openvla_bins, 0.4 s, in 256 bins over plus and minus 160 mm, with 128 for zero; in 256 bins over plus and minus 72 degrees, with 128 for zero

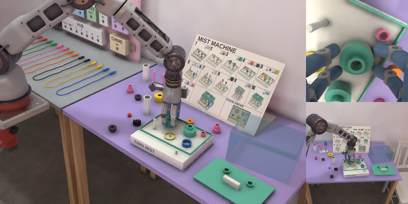R 68 63 1422, -3 85 53, 25 -50 83, 46, tips 18 -31 146, 18 31 146, -18 30 146, -18 -31 146. Base. Camera 1634, 3 -85 -53

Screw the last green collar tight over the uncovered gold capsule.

128 129 129 131 51 80 91 128 128 128 128 127 128 128 126 128 128 130 128 128 128 128
